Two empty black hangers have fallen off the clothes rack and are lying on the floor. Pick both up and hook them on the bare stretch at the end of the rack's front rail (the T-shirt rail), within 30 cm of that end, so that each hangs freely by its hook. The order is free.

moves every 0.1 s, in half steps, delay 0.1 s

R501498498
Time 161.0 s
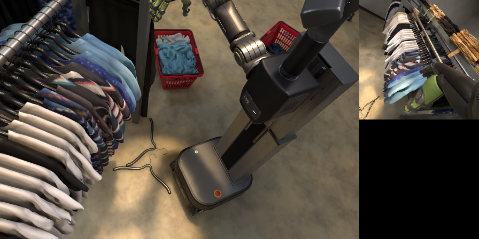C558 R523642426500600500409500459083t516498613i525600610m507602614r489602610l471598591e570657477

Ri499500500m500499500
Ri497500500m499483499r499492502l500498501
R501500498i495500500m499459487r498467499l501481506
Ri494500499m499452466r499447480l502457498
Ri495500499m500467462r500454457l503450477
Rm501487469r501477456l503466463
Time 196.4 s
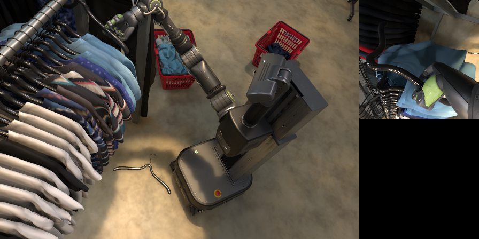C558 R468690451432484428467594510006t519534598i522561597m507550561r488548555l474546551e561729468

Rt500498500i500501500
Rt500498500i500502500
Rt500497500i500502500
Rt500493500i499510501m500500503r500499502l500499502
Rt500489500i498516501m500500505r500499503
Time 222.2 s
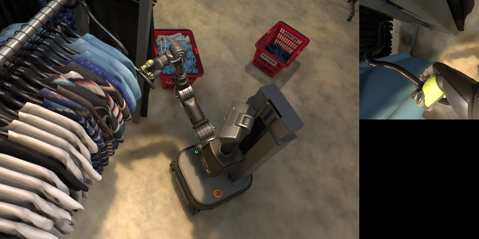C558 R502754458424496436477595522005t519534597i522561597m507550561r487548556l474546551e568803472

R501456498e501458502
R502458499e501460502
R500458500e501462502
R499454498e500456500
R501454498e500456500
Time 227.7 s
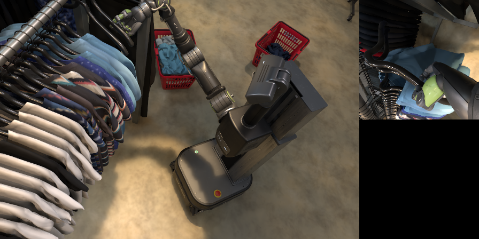C558 R474689457431484429465593513005t519534597i522561597m507550561r487548556l474546551e563732470

R495514504t501520489
R496508501
R500502500
hold
hold
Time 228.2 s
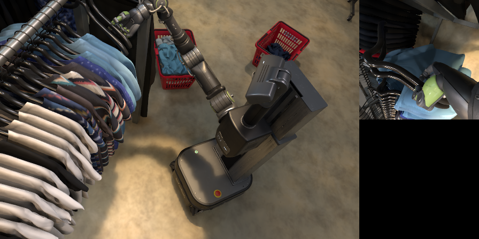C558 R472691458431484429465593513005t519534597i522561597m507550561r487548556l474546551e563733470

hold
hold
hold
R503496495
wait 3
Rt501516493i504484487
Rt500505498i501494496
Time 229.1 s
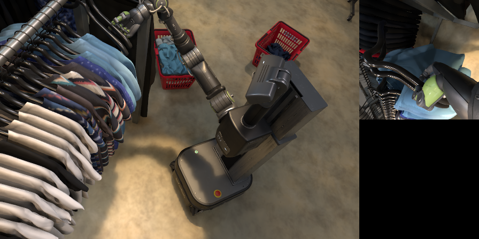C558 R473691458431484429465593513005t519534597i522561597m507550561r487548556l474546551e563733470

Rt500499500i500501500
R502498499t500498500
Rt500498501i500501500
R502500499t500497500i500502500
Rt500494500i499507501m500500501r500500501l500500501
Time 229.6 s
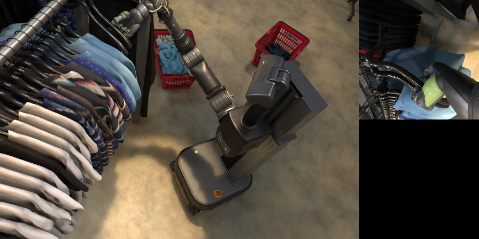C558 R473691458431484429465593513009t519531598i522563597m507550561r487548556l474546551e563733471

Rt500489499i498516500m500500505r500499504
Rt499487503i497518500r500499503l500500503
Rt498484510i497518505m500500505r500499505l501498504
Rt497486513i497513508m500500505l500499505
Rt498492507r500500504
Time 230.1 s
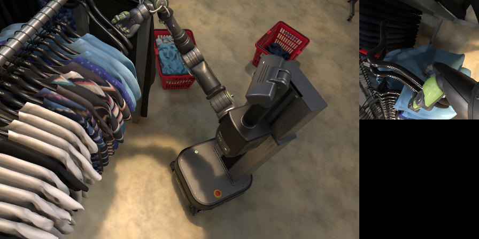C558 R473691458431484429465593513039t517513606i518586602m507550568r488546561l475544555e563733471

Rt499498501m500500503r500500502l500500503
Rt500501498r500500502
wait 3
R504498499
R506498500
R512498505
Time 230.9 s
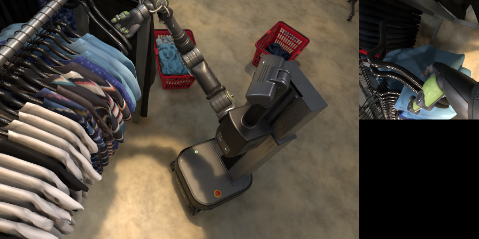C558 R473691458431484429465593513042t516511607i517589606m507550570r488546564l474544558e563733471

R521498508
R538498510
R554498505
R569498495
R580496481
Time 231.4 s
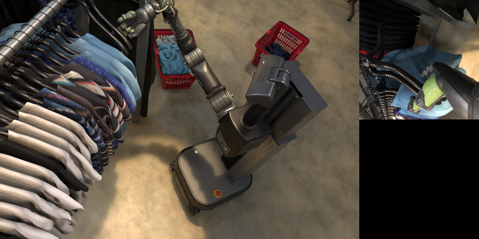C558 R482691460431484430465593513042t516511607i517589606m507550571r488546564l474544558e567738476

R589496470
R596496464
R594498465
R586498467
R567498472
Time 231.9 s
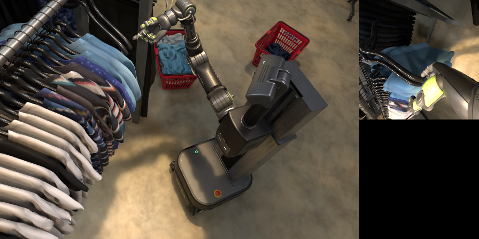C558 R506691452431483430465593513042t516511607i517589606m507550571r488546564l474544558e574746481

R544498479
R522500490
hold
R501498498
hold
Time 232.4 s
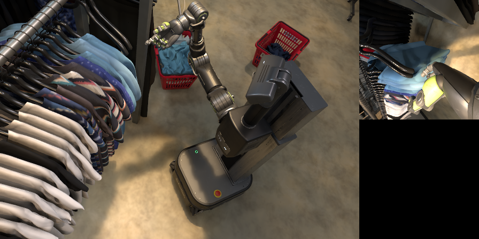C558 R512691450431484430465593513042t516511607i517589606m507550571r488546564l474544558e575748481

hold
hold
hold
R499500496
hold
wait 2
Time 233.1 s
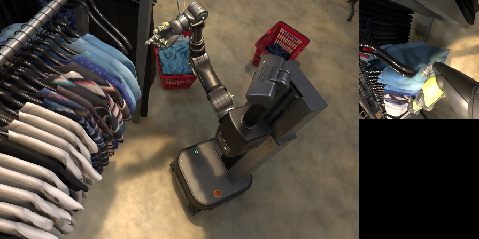C558 R512691450431484429465593513042t516511607i517589606m507550571r488546564l474544558e575747481

hold
hold
hold
hold
hold
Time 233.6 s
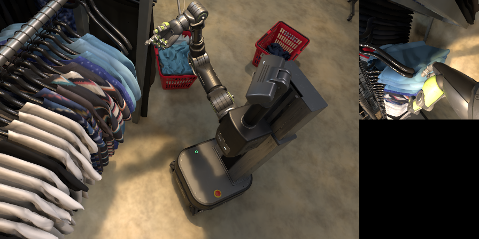C558 R512691450431484429465593513042t516511607i517589606m507550571r488546564l474544558e575748481

hold
hold
hold
hold
hold
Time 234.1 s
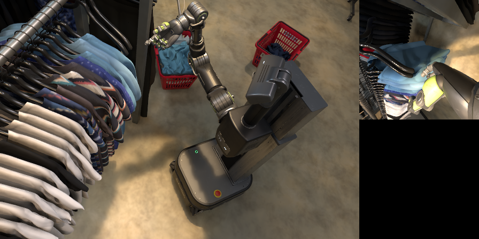C558 R512691450431484429465593513042t516511607i517589606m507550571r488546564l474544558e575748481

done
